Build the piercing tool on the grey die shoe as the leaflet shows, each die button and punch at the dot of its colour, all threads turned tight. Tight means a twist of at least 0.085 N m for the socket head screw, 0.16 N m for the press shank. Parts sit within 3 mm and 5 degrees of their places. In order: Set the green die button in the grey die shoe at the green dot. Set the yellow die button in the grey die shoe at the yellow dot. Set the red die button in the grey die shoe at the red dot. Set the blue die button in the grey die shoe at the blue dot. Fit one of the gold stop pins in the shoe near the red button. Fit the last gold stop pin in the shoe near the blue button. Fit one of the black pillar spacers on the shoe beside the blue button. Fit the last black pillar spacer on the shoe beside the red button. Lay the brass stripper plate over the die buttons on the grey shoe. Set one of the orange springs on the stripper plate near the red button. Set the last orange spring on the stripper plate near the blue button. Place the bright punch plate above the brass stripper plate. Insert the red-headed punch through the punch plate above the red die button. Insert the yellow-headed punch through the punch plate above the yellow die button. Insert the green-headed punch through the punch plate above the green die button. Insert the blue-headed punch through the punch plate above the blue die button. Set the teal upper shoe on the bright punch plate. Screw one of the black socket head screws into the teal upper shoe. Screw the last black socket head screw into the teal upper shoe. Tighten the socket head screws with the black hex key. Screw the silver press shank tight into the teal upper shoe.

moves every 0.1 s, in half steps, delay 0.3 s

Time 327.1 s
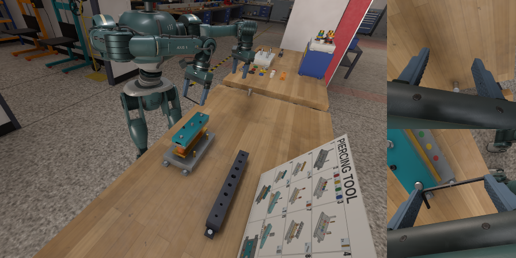C537 R504596428482597484433500575093e444541403 L562589485500600500445500583065e570547558

R514504526503572494500e506504503
R514506526501574493500
R512508523501574493500
R513508520500572491500
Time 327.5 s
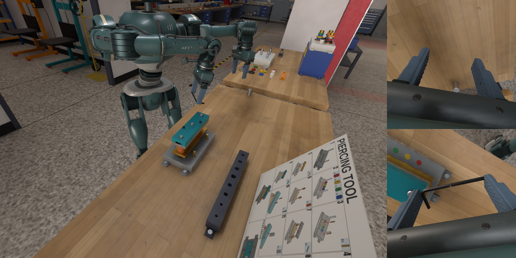C537 R507596435481598496482500598093e448540406 L562589485500600500445500583065e570547558

R512510518497574490500
R511512517495574491500
R509514513493572492500
R508516507491570491500
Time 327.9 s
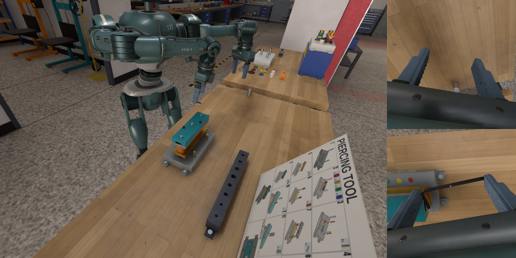C537 R510598440487599505536500593093e448541405 L562589485500600500445500583065e570547558

R507516505491568491500
R504514503492554493500
R502510499493540495500
R502504499496522497500
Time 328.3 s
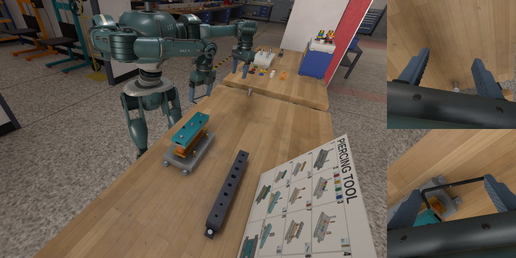C537 R512601442497600504579500562093e447541405 L562589485500600500445500583065e570547558

hold
R500500500
hold
hold
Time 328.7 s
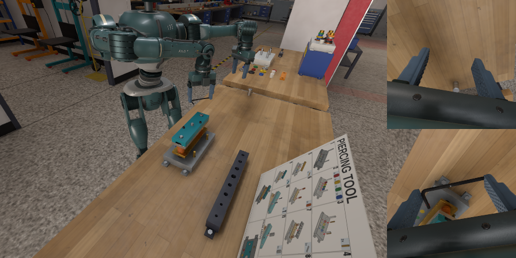C537 R513603442500600500592500540093e446541405 L562589485500600500445500583065e570547558

B500500506
B500500516
B500500528
B500500539
B500500549
B500500558
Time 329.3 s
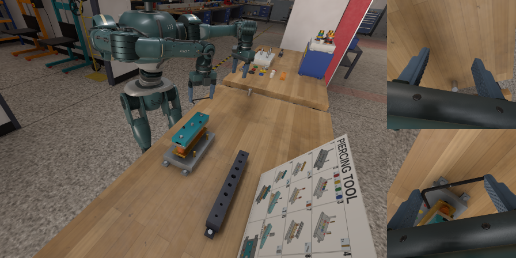C537 R514603444500600500591500542093e448541405 L562589487500600500443500582065e569547561

B500500565
B500500571
B500500575
B500500577
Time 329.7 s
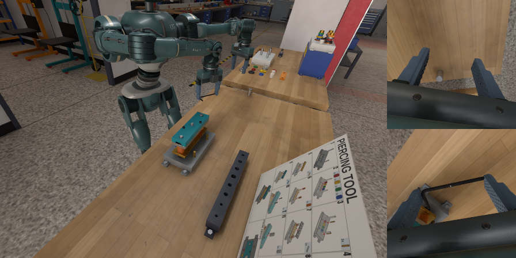C537 R522603454500600500584500555093e463541406 L564589504500600500432500573065e561547578

B500500579
B500500579
B500500576
B500500570
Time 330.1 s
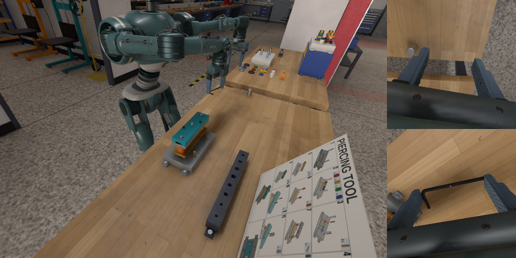C537 R533603473500600500570500572093e485541413 L563589531500600500417500556065e543547602

B500500565
B499500558
B499500548
B500500538
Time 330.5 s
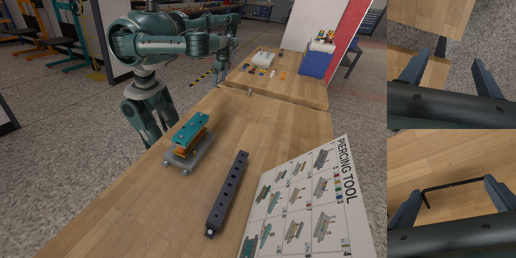C537 R539603494500600500551500586093e506541425 L554589557500600500407500536065e519547623

B500500527
B500500516
hold
hold
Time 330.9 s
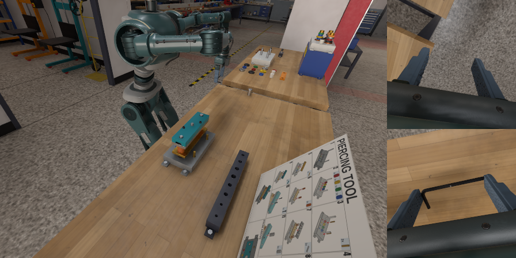C537 R539603509500600500538500593093e518541436 L545589574500600500402500522065e500547633

hold
hold
R498500501
hold
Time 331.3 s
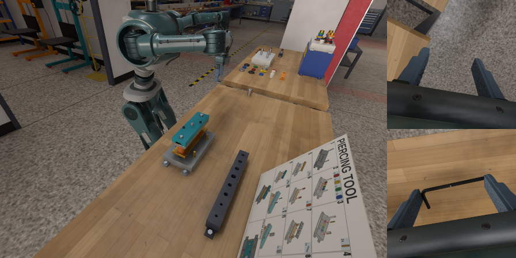C537 R539603512500600500535500594093e520541438 L544589577500600500402500519065e497547634

hold
R499520498
R499544498
R498570496
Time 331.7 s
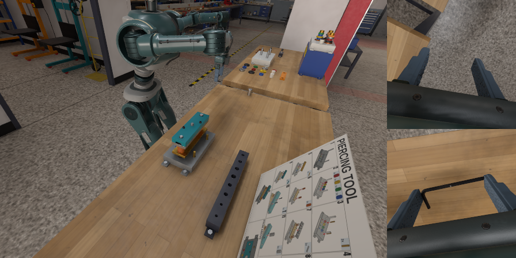C537 R539603512500600500535500594093e520541438 L544589577500600500402500519065e497547634

R498586496
R497592495
R500588496500502500500e501542506
R500572496e501530511
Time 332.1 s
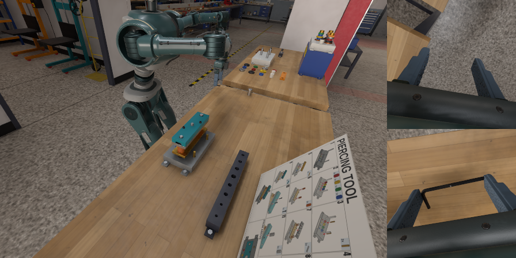C537 R539612512500600500535500594093e520546438 L544589577500600500402500519065e497547634

R501550497e500526509
R500524500
hold
R500500500
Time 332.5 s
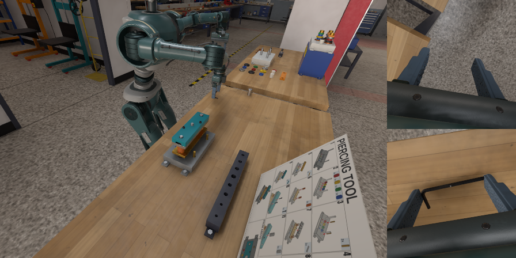C537 R539630511500600500536500593093e521555439 L544589577500600500402500519065e497548634

hold
R500500500
R500504500498500501500
R500510500
R500512500
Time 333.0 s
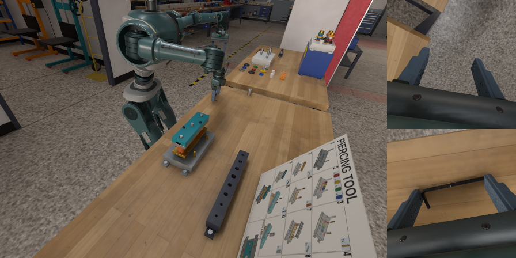C537 R539633511500600501536499593093e521557440 L544589577500600500402500519065e497547634

R500510500
R500506500
R500506500
R500506500
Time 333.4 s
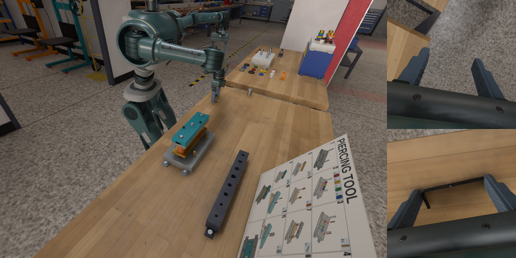C537 R539635511500600500536500593093e521558440 L544589577500600500402500519065e497547634

R499508498
R500500500
hold
R500500500
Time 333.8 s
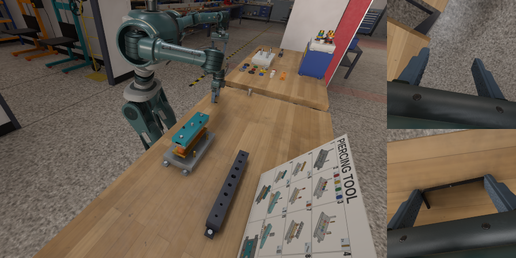C537 R539636511500600500536500593093e521559440 L544589577500600500402500519065e497547634

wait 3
R499500498500500500511
hold
R500498500
hold
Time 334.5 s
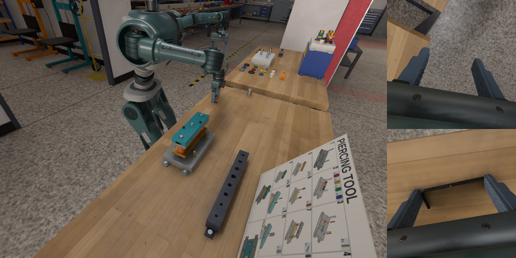C537 R539636511500600500536500593093e521559440 L544589577500600500402500519065e497547634

hold
hold
R498478496 L505498513500492500478
R495458487 L510496527500482500500
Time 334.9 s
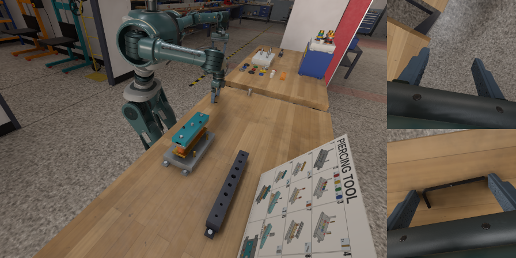C537 R539636511500600500536500593104e520559440 L544589577500600500402500519065e497547634

R487448459 L516492542500472500500
R479450427 L521490552500466500500
R474452410 L521488557500462500500
R471456404e466462407 L522490558502462499500
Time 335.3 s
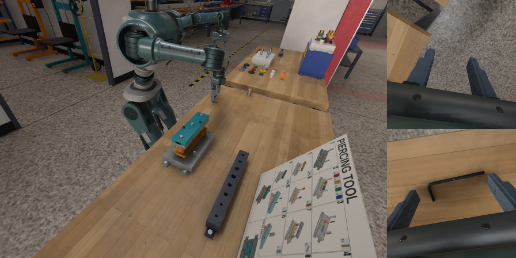C537 R538630508500600500536500593104e520556438 L545588581500600500400500510045e496547635

R469456401e456460406 L523490560502462499500
R467456402 L522490558500462500500
R469458401 L522490558500462500500
R469458401501500502500 L522488558502462499500
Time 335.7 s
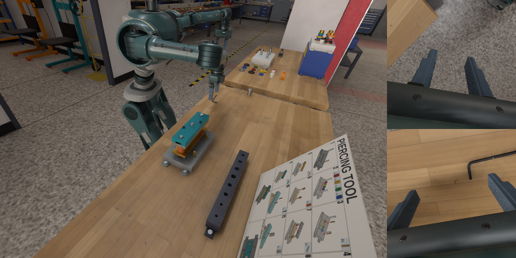C537 R533620489501600500536500593104e515548419 L550586593500600500402500482043e491548636

R469458401 L522490558502462499500
R470456402e414478424 L522490558500462500500
R472456402 L522492558500462500500
R472458402 L521492557502462499500
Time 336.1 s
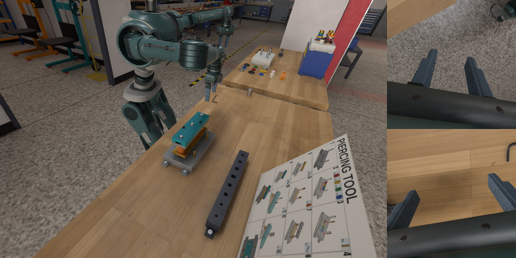C537 R526610467501600500536500593104e501543399 L555583606500600500411500454043e490549637

R471458400 L522494554502462499500
R471458400 L521494552502462499500
R471460400 L519498551500462500500
R473462399500500500500 L518502547500464500500
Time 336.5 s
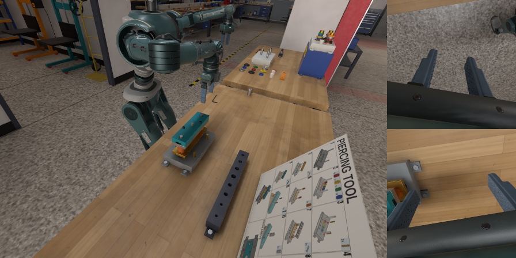C537 R520601445501600500536500593104e481540383 L560582618500600500428500431043e490549637

R473464399e406512482 L514506534502472499500
R474468405 L508508519502480499500
R478480421 L503508510502488499500
R486492444
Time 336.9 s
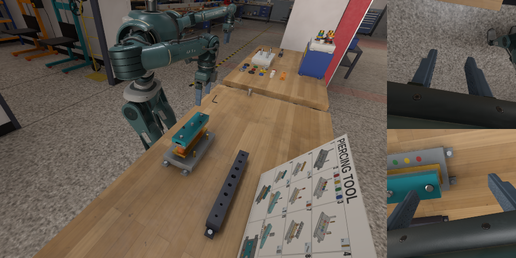C537 R514592423501600500536500593104e458543375 L564581629500600499449499414043e492549636

R494498472
R499500489
hold
hold
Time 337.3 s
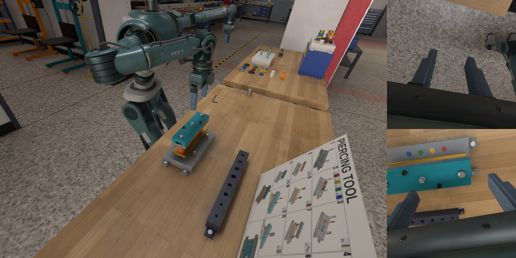C537 R509588408500600500536500593104e443546373 L565583630500600500456500410043e492548636

B500500499
B500497492
B500493480
B500488465
B499483451
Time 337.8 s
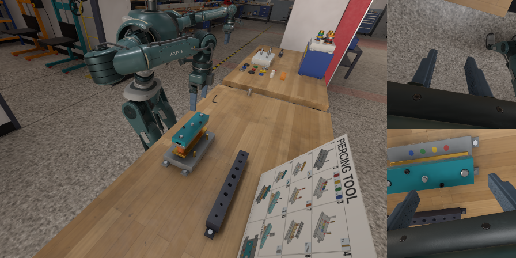C537 R509588408500600500536500593104e442546373 L565583630500600500455500411043e492548636

B499480441
B498477432
B498476428
B498475427
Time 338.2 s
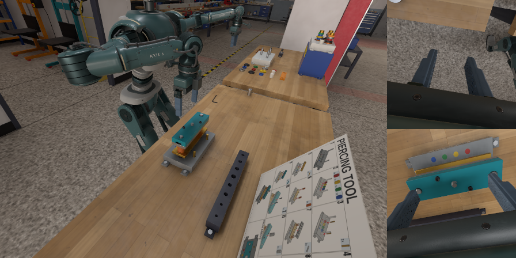C537 R495588395500600499547500588104e428546369 L577583609500600500445500416043e503548626

B499476429
B499478435
L501500502 B499481444
B499485455
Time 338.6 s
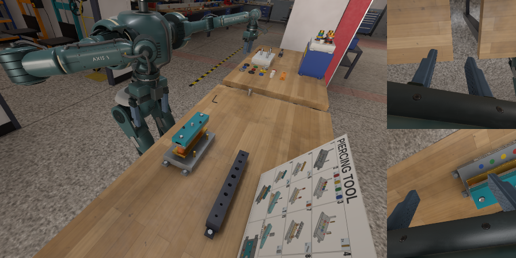C537 R466588376500600500565500576104e396546366 L592583568500600500428500430043e524548601

B499489467
B500494482
hold
hold
